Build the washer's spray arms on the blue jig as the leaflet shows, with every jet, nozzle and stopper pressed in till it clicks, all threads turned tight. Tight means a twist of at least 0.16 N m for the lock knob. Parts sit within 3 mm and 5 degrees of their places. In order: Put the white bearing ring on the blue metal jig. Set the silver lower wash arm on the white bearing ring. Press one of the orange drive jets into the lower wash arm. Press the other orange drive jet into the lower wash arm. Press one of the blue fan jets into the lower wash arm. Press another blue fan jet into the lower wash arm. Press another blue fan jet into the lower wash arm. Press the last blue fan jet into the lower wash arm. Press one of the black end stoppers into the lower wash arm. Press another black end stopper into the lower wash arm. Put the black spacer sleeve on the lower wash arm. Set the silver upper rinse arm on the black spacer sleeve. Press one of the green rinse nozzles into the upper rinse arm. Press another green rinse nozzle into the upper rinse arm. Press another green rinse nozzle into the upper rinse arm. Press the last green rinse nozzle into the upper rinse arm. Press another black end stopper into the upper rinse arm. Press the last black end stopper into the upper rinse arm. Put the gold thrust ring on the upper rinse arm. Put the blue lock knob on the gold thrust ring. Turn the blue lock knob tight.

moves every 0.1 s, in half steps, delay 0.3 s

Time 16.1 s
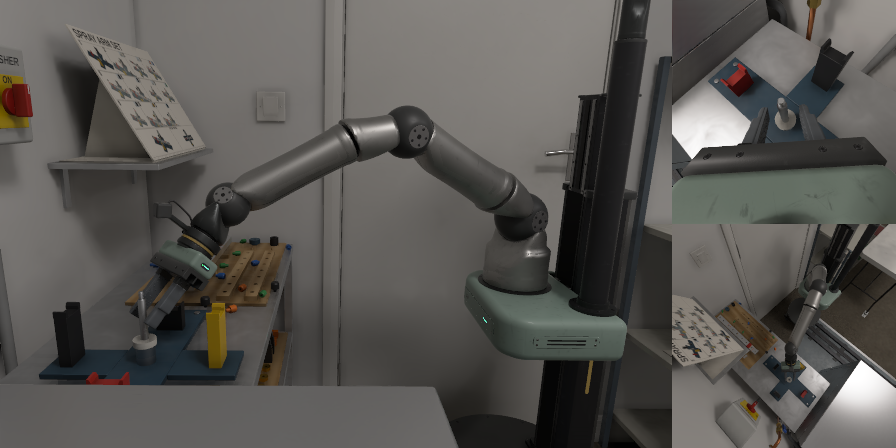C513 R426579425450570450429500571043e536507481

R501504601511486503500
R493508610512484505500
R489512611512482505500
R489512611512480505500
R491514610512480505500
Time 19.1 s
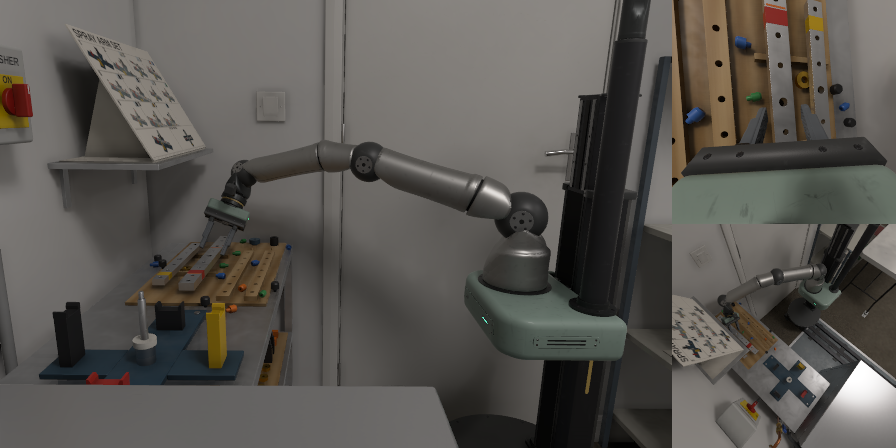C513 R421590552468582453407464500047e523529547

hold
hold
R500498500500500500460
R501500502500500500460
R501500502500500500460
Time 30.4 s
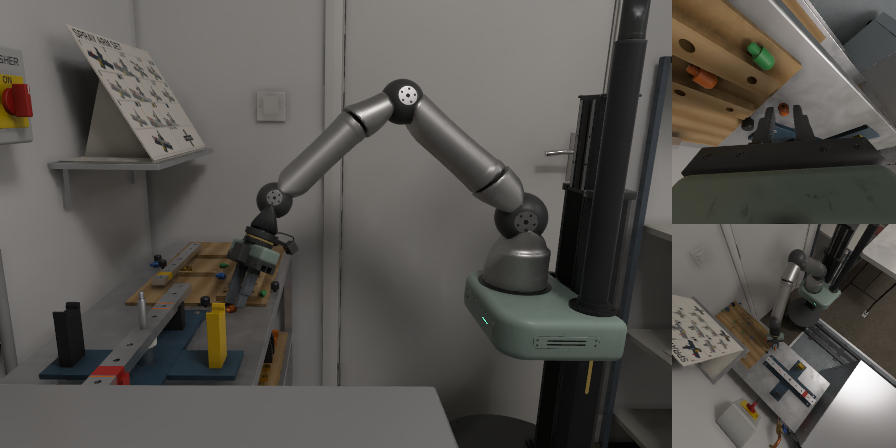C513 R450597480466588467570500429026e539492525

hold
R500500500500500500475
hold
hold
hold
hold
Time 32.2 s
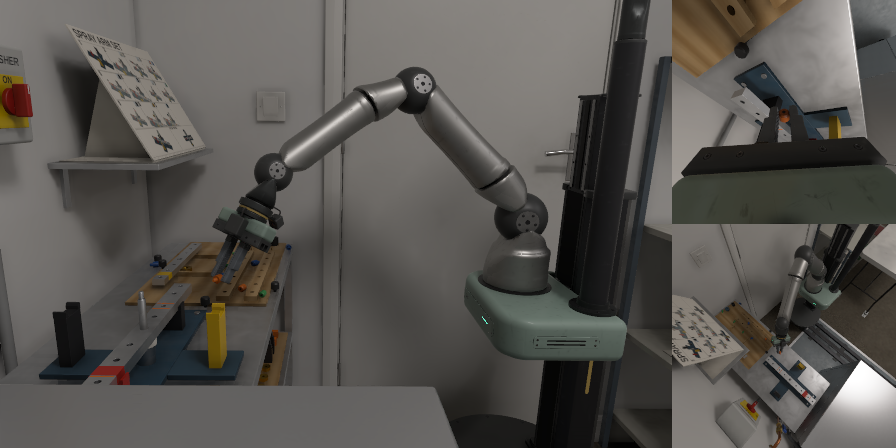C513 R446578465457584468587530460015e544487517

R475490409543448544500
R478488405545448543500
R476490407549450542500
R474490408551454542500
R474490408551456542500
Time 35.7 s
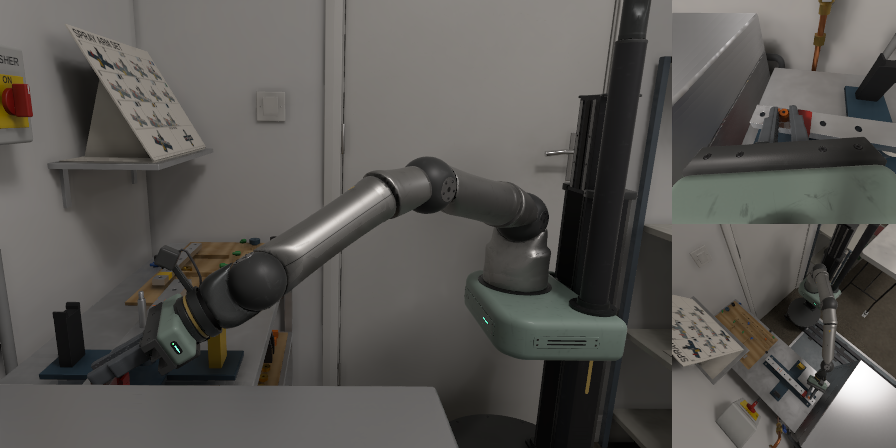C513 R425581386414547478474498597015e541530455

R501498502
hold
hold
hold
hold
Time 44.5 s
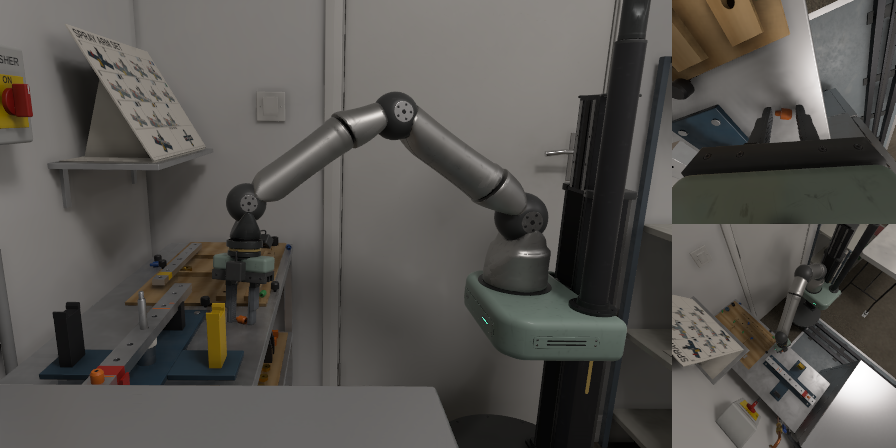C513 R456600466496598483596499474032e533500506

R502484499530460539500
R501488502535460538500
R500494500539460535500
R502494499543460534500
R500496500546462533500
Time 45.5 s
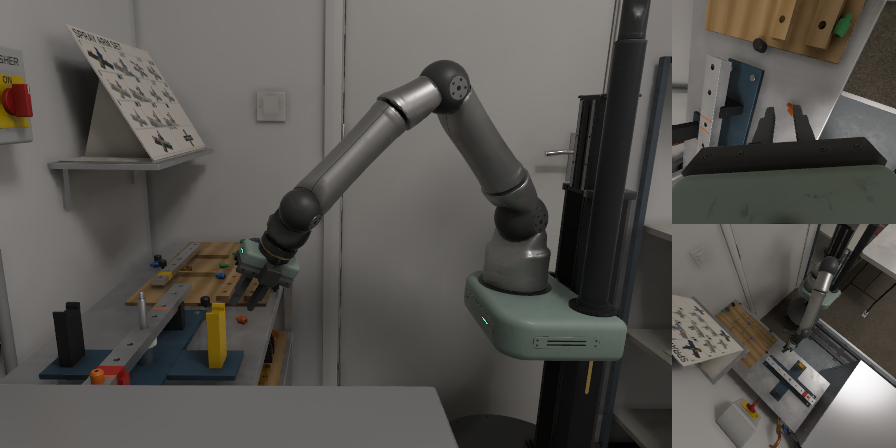C513 R456591467446582518579542544025e554487482

R500498500562480520500e539558402
R500498500561482518500
R499496498552486515500
R500496500539492512500
R500500500522496506500
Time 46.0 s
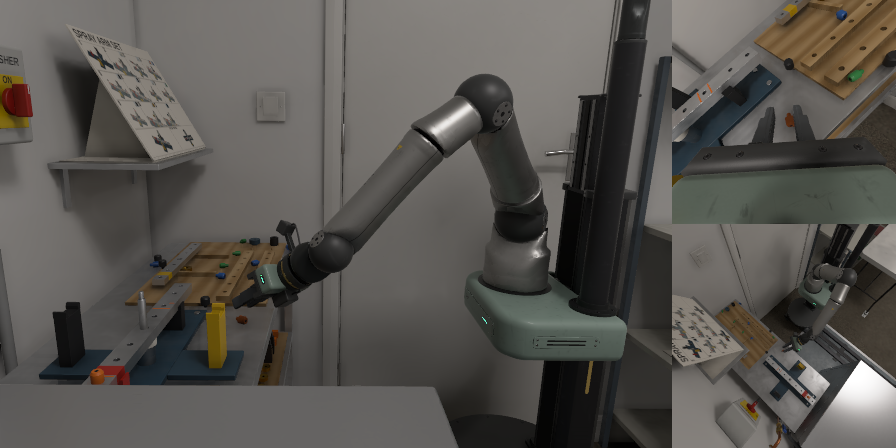C513 R457590467425554538556521580025e565496457

R500500500
hold
hold
R499514502
R499528502
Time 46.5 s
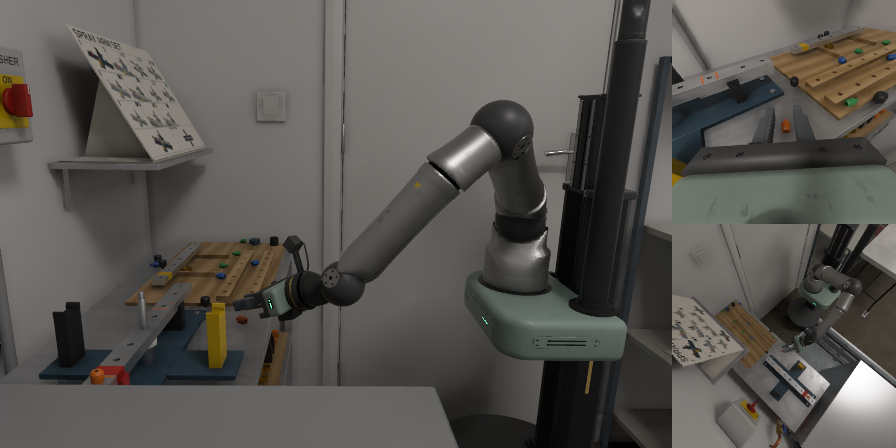C513 R456589466418534546548500588025e569506447

R498532501
R500528500
R500524500
R500518500
hold
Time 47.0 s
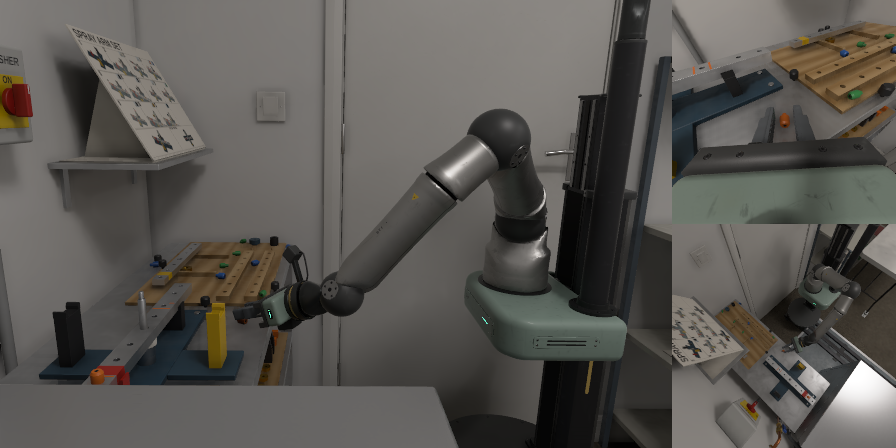C513 R456595467418534546548500587025e567509445

R500502500
R500500500499500502475
hold
hold
hold
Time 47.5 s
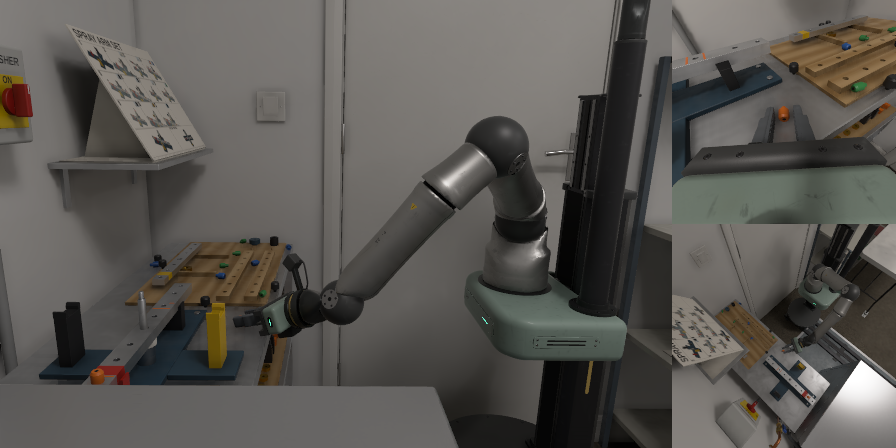C513 R456598467418534546548500587025e566512444

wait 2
R500478500498500499500
R498458499492502500500
R490456494466508503500
R482468488441514504500
R478474487430520503500
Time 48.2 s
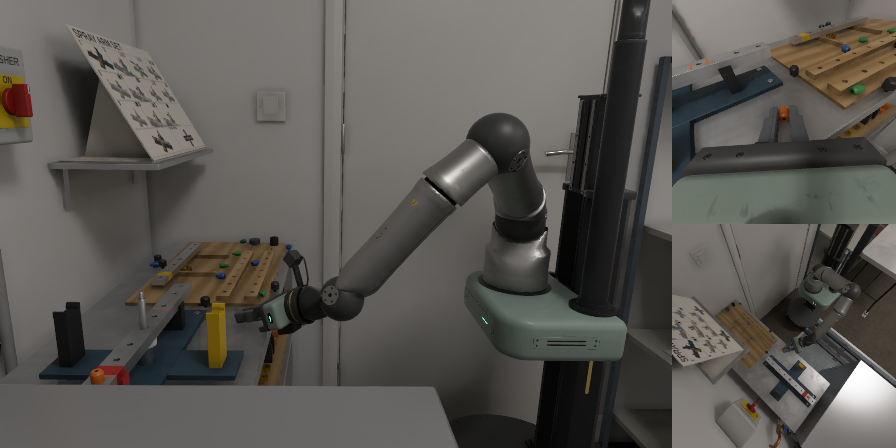C513 R456595467418535545549502587015e567511444

R477482486428524501500
R477486486429526499500
R479486485431530497500
R477486486432534494500
R477486486433536492500
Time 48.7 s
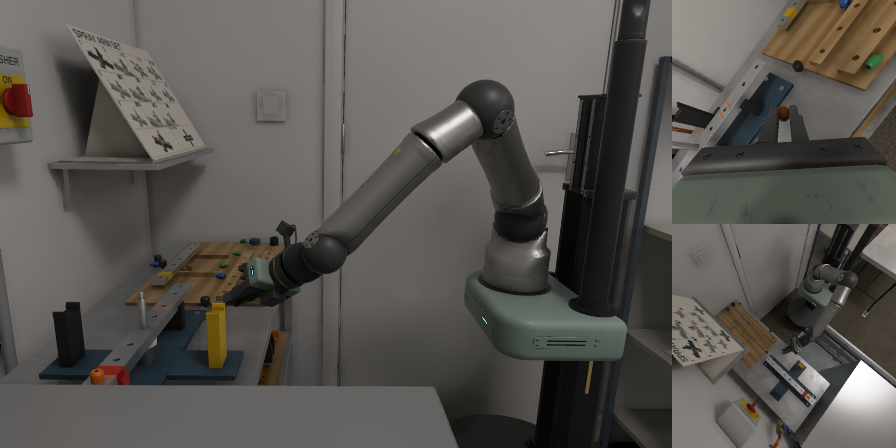C513 R451587463424555533562548562015e564497457

R477486486435538489500
R477486486438540486500
R477486486439542484500
R480488487443546481500
R480488487446548478500
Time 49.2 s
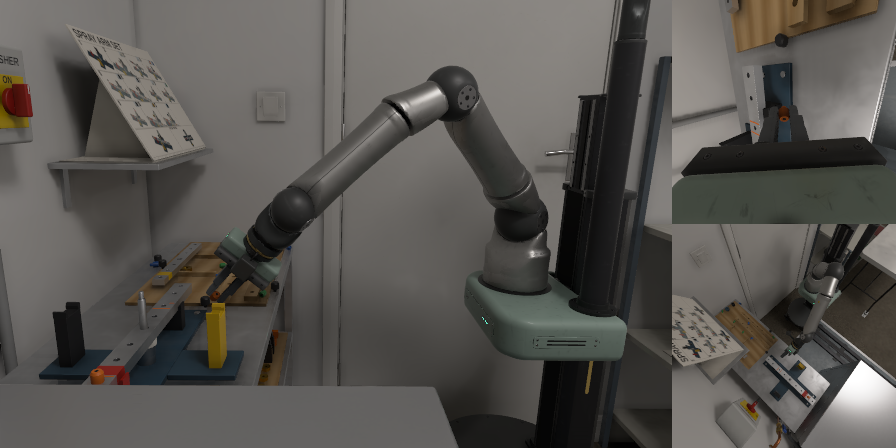C513 R445584460435574517576565505015e554490476

R477488486447550475500
R475486484451550474500
R472488481455550473500
R460490476464544475500
R453492472473532478500
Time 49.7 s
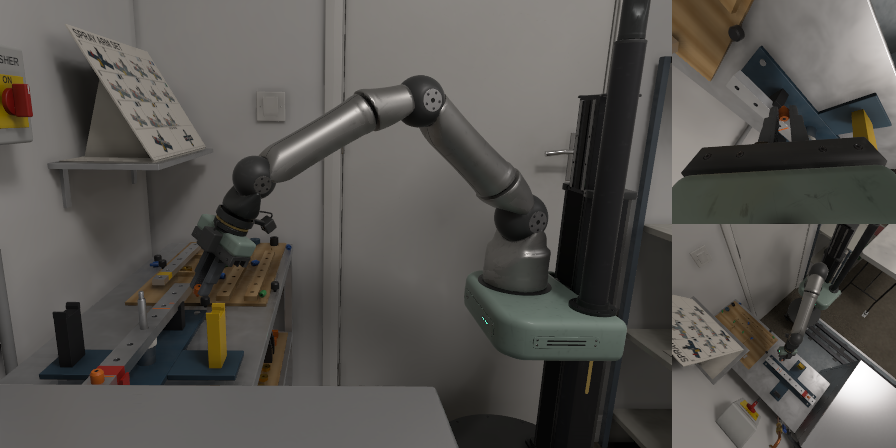C513 R439579455457590495570530436015e543493491

R458498474486518487500
R466500482
R482500488
hold
R500498500499500502500
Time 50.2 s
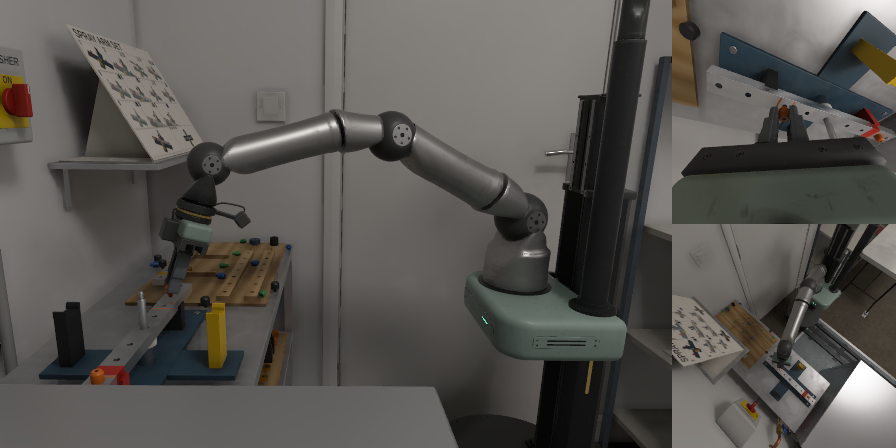C513 R428577449471594483550500413015e530510492

hold
hold
hold
hold
R498500501
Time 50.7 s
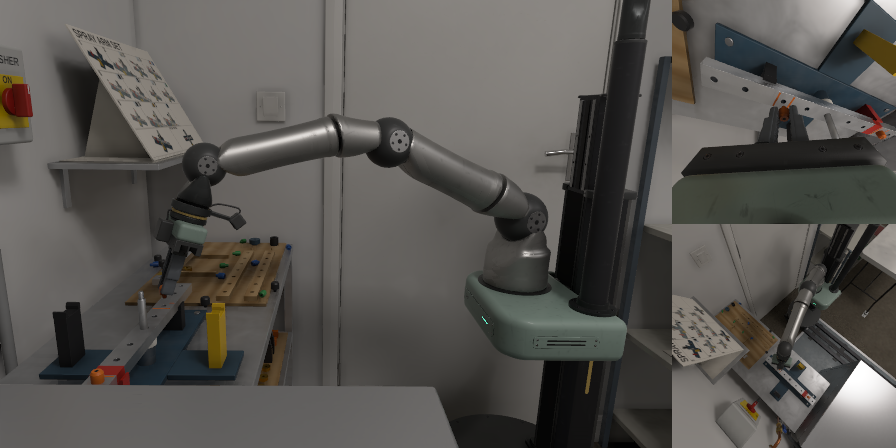C513 R427577448470594483550500413015e528513491

R498498499
hold
R500500500
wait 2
R500512500
R500524500
R500524500
R500516500
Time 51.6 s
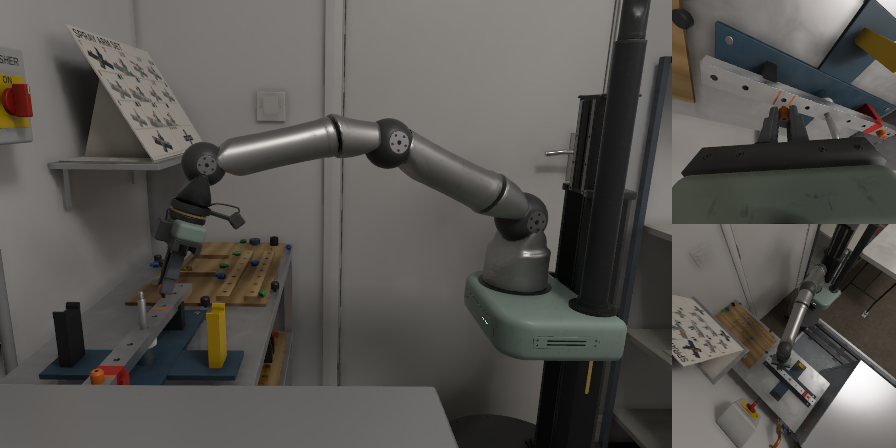C513 R426577448470594483550500413015e528514491

R501514502
R501520502501500498500
R502524501
R502530501
R502528501
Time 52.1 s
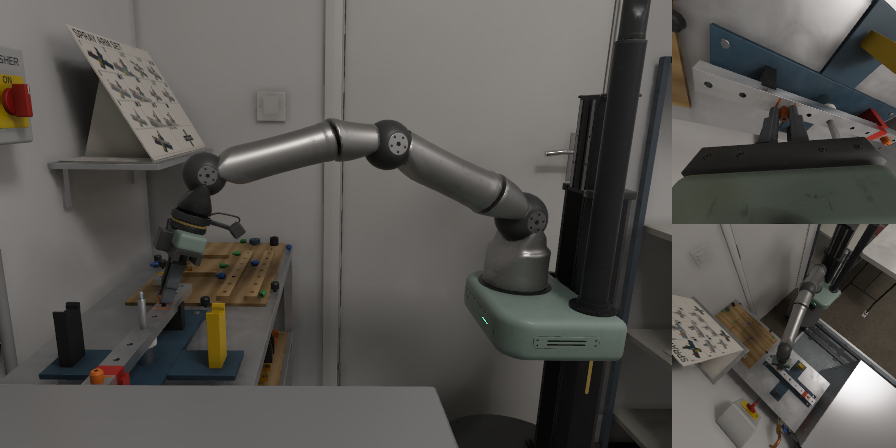C513 R426581448469593482550500413015e528514491

R502522501503500495500
hold
hold
R501510502499500498500
R501502502500500500510
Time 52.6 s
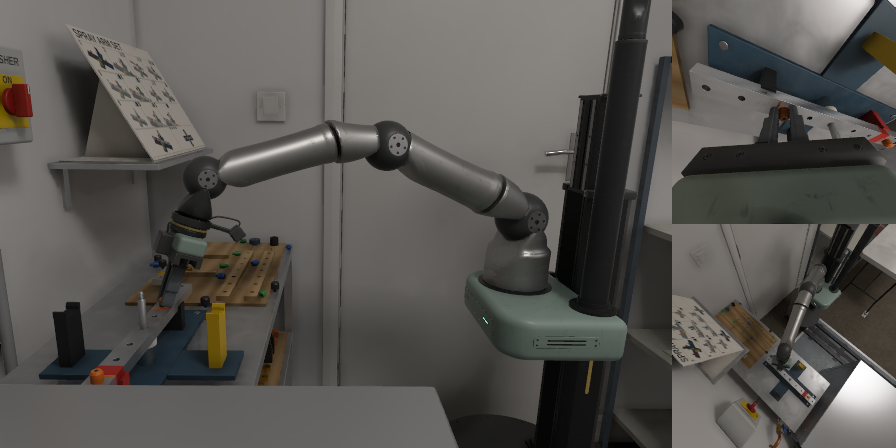C513 R426583448469594483550500413015e527515491

R501500502
hold
R500500500
hold
hold
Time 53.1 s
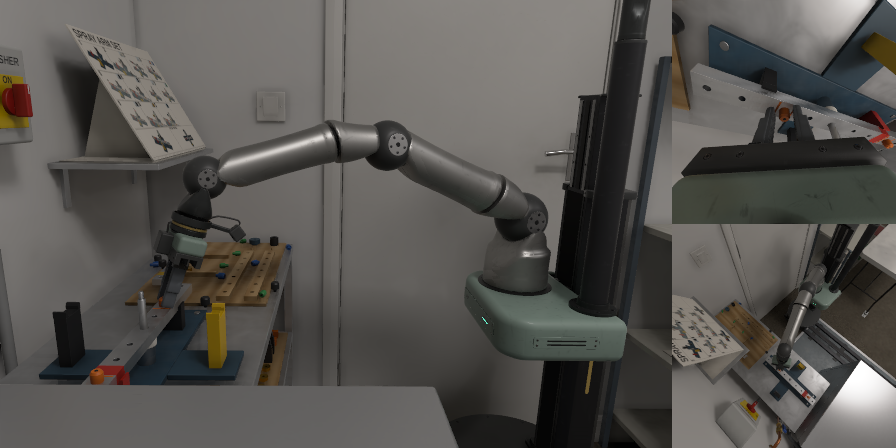C513 R426583448469594483550500413025e528515491

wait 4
R502480499
R501462504498504501500
R502462520492528500500
R503476541487556499497
R506490552482572501500
R508504558478578504500
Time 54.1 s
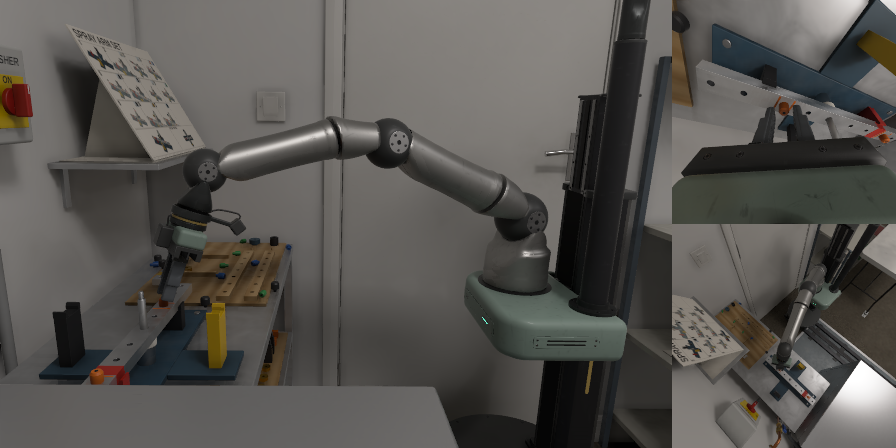C513 R426578448469593482549500413025e528513491

R507510562476580505500
R506510559472580506500
R505510561471580506500
R506510560469578507500
R506510560467576509500
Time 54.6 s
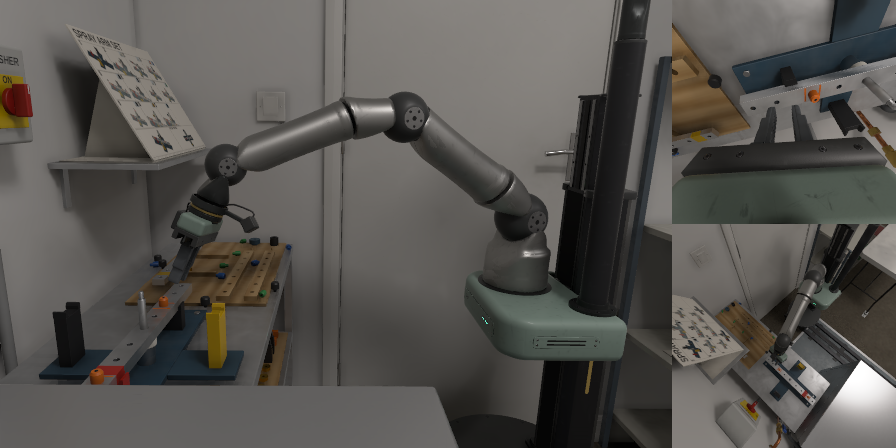C513 R428576462458590490485482403022e536500492

R506510560466576512500
R506512559462574513500
R506512559460574513500
R506510560459574516500
R508510558459570518500
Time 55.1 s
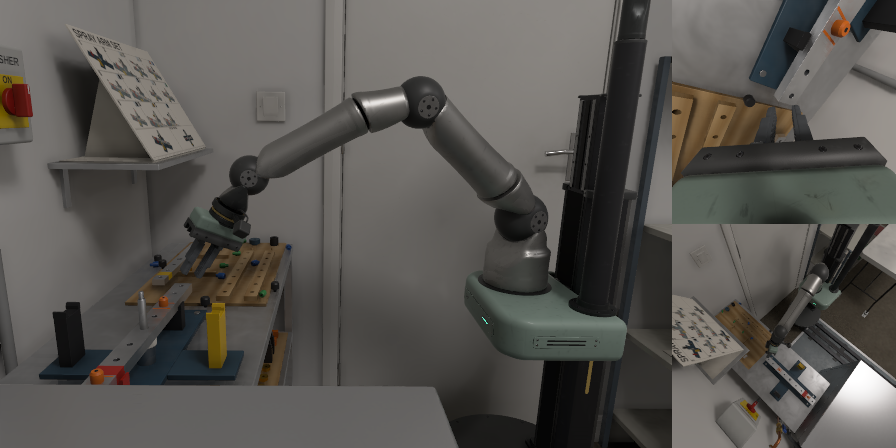C513 R429579478447585497432456442022e543493489

R506510560457568518500
R506512560453568519500
R506512560452568520500
R506510560452566522500
R506510560451562524500
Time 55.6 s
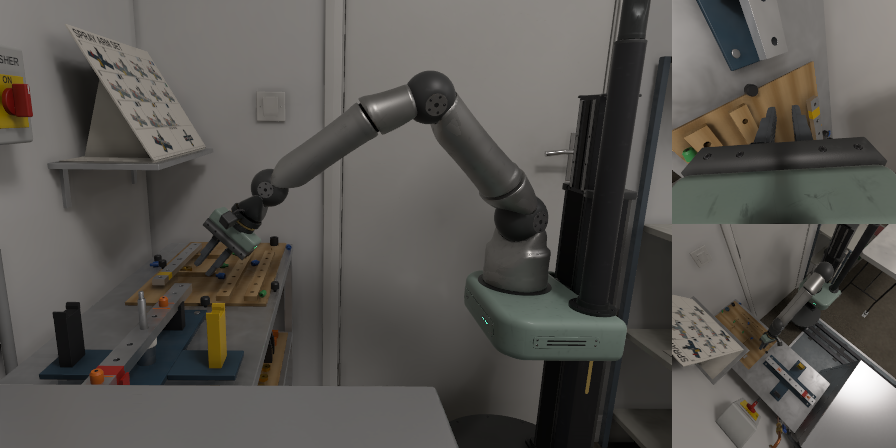C513 R431582496435576506427436525022e547491486

R506510560449560525500
R505510561447560527500
R505510557447556527500
R506508550455546523500e490496584
R504506536466534520500e493502558
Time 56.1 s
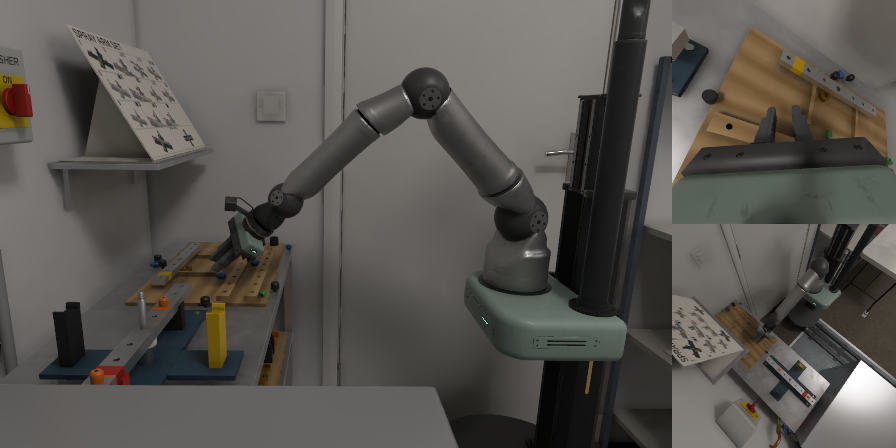C513 R433585511427567514470451582022e545489496

R501504518480518512500e496502532
hold
hold
hold
hold
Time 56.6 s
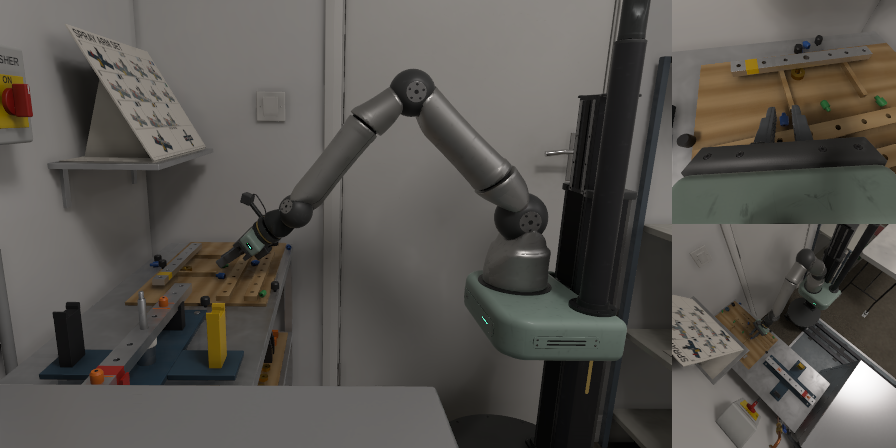C513 R434587525422558521519489598022e543488515

hold
R501514502
R501528502
R499532502
R500526500
R500524500
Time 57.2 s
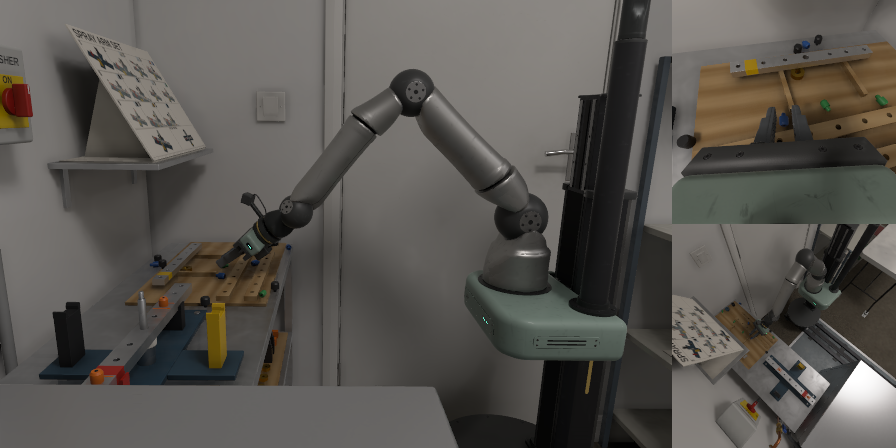C513 R434588525421558521518489598022e542488516

R500518500
hold
R500502500
R500502500500500500479
hold
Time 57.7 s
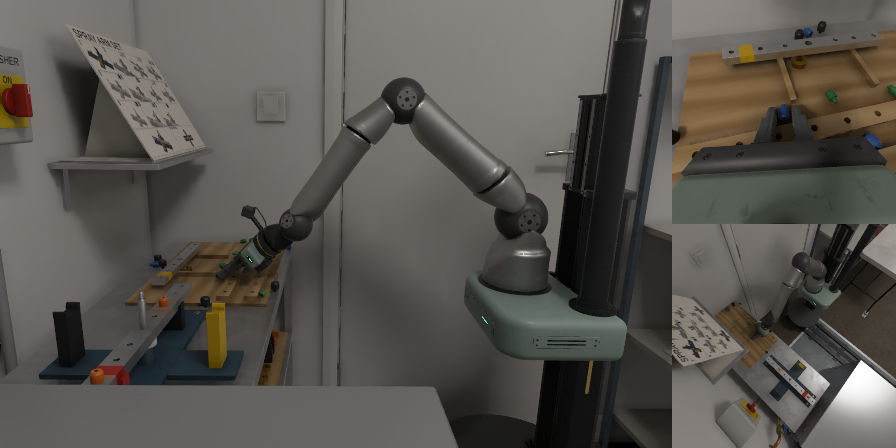C513 R434596525422558521518489598022e538492518

hold
hold
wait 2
R499480498
R501456496501498498500
R500438484513488494500
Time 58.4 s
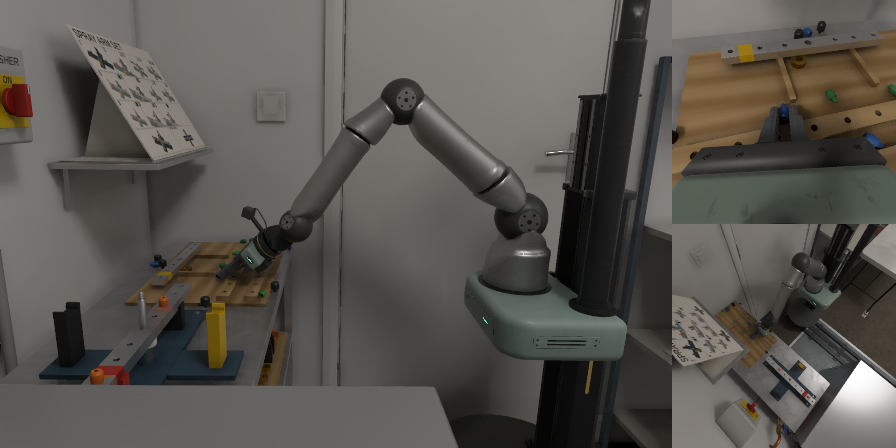C513 R434596525421558521519489598014e538493518

R497438466526476489500
R495452445541462482500
R493472431552452479500
R492484425557446480500
R493488423557444480500
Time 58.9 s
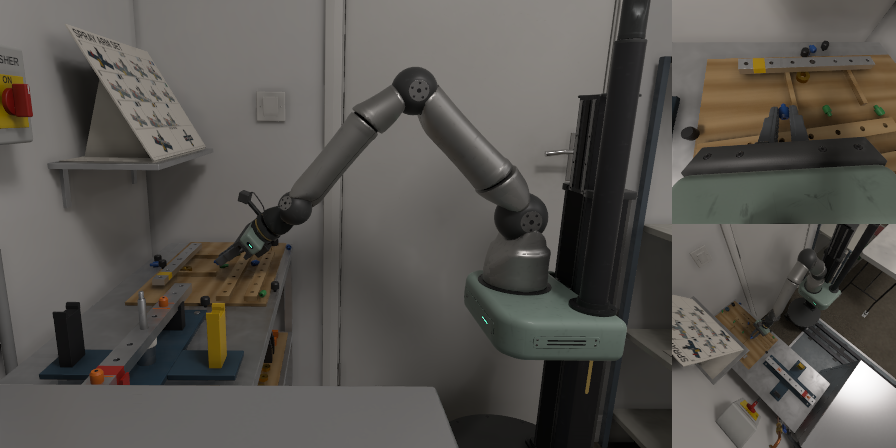C513 R434584521422560519508479597014e545486511

R494488425555444482500
R493490423553444483500
R494490427553442483500
R494490425553442483500e508512469
R492490427552442485500e503508482
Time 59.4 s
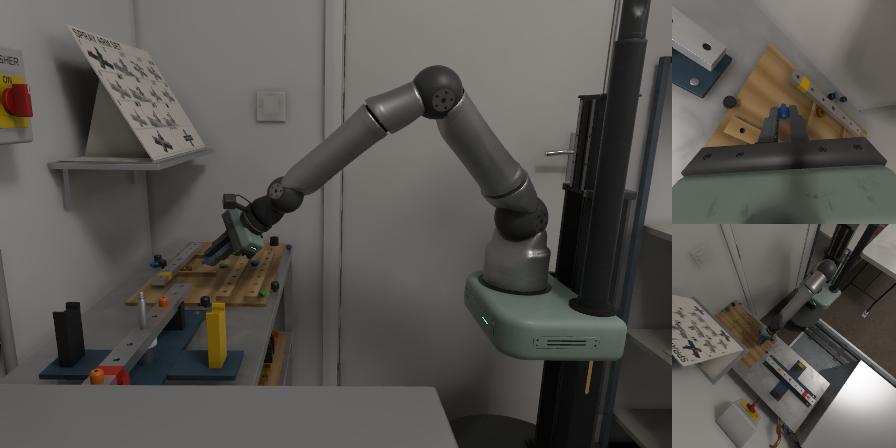C513 R432579500426566513456437565014e550489483

R492490425550440486500e501508487
R493492423548438487500e499508490
R494492425549436489500
R494490425547436491500
R494488425547436491500
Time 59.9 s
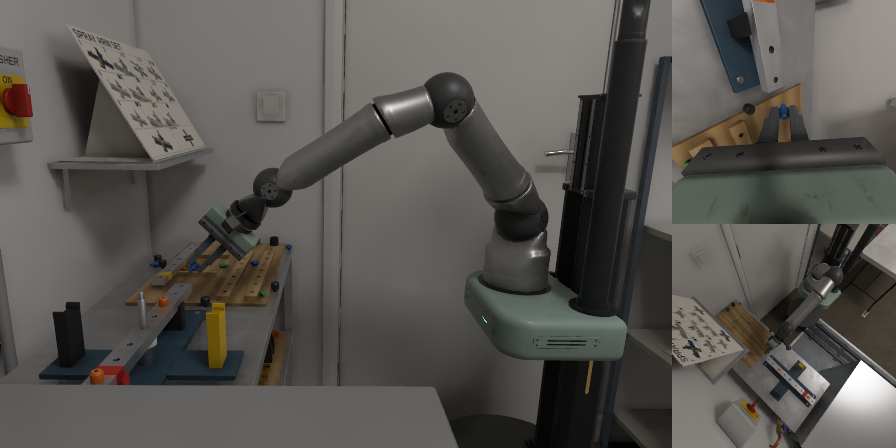C513 R430576480430571507428431494014e552493474

R494490425547434491500
R494490425545434492500
R494490427544434494500
R494492425543434496500
R492498427541434497500
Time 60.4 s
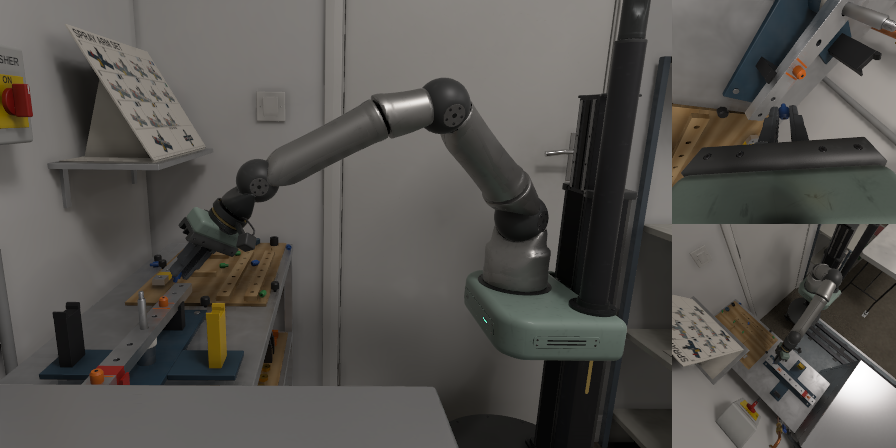C513 R429573458435576500449457425014e550496473

R494508433537440498500
R497522459523462500500
R499530482510482499500
R498520494
hold
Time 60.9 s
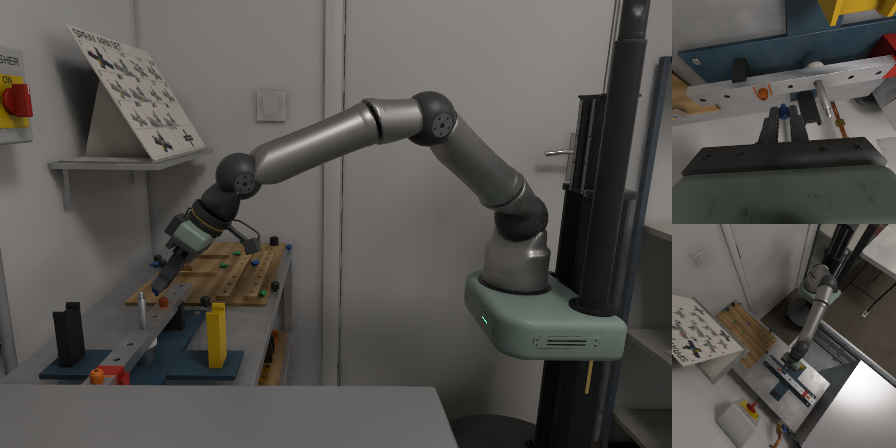C513 R427572439441580493505495400014e543502474

hold
hold
R501512502
R501522502
R501522502
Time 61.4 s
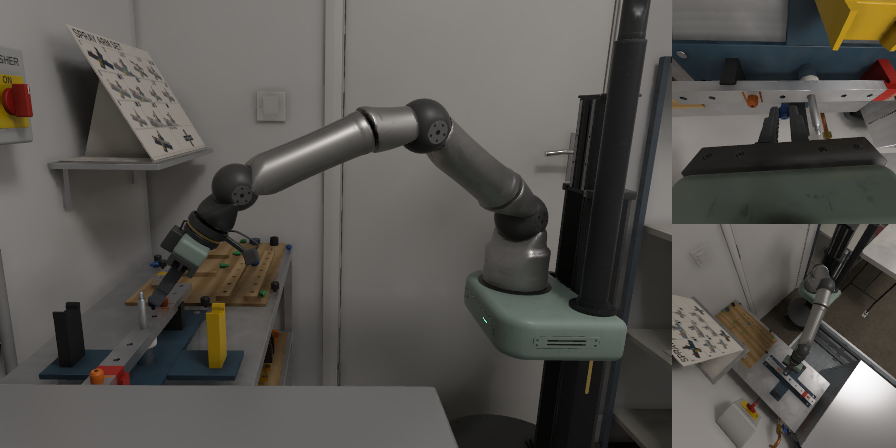C513 R427576436442581492513500401014e542505473

R500514500502500499500
R501516502
R501522502501500498500
R501526502501500496500
R501530502
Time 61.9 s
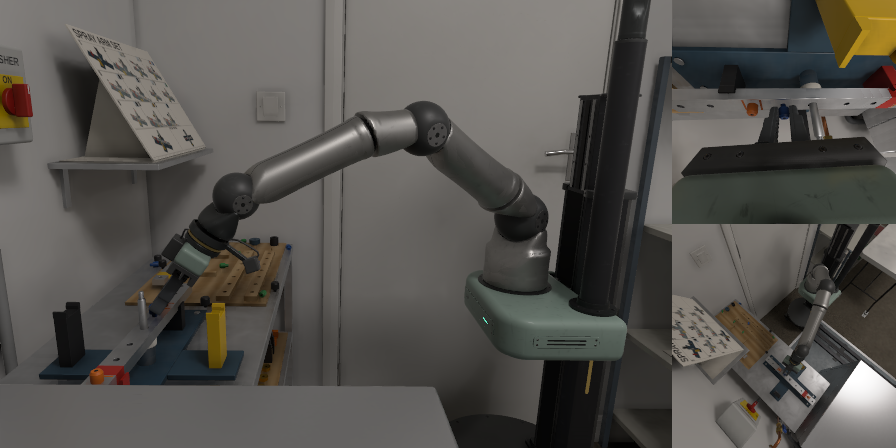C513 R427580436441581493513500401014e541506473

R501528502
R502522501
hold
hold
R501512502
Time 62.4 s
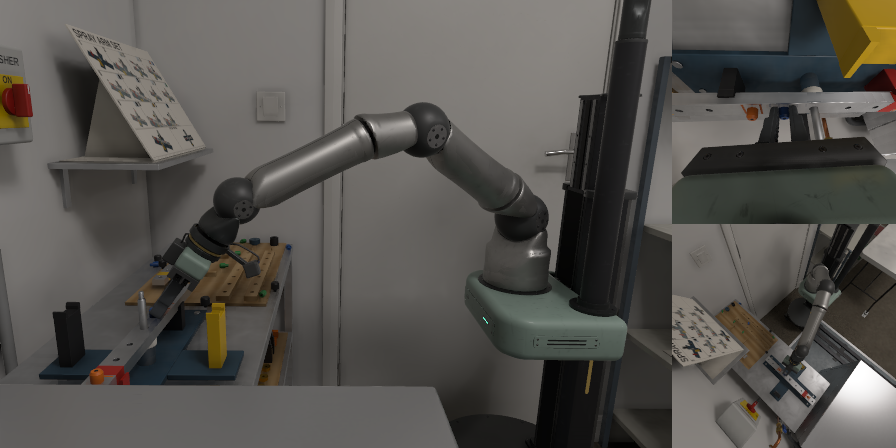C513 R427582436441580492513500401014e541506472

R500502500501500498510
R500500500
hold
hold
hold
hold
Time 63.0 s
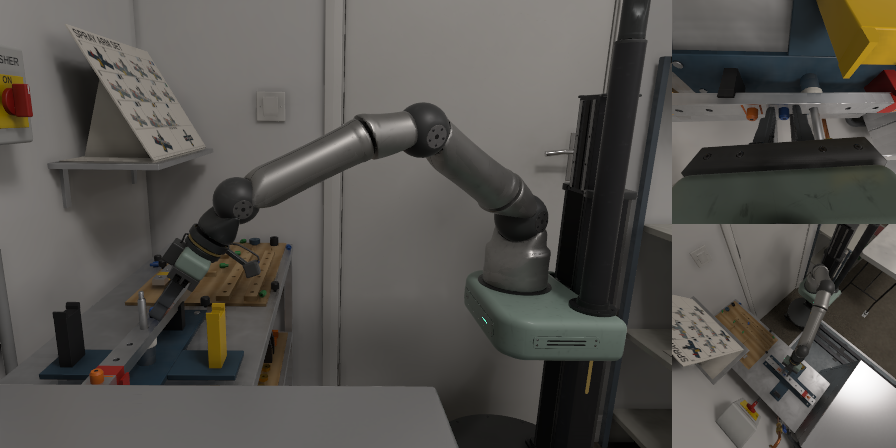C513 R427582436441581493513500401024e541506472

R500480500
R501462504
R506462523499500498500
R509474547500500494504
R515490575502500491500
R521508596501498489500
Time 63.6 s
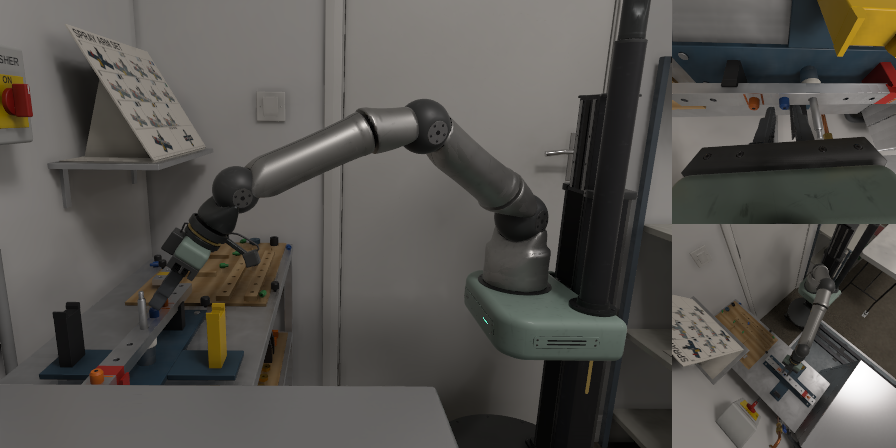C513 R427577437442581493513500401024e542505473

R522516608503498487500
R522516610503498487500
R522516608503498487500
R522516610503498487500
R522516610503498487500
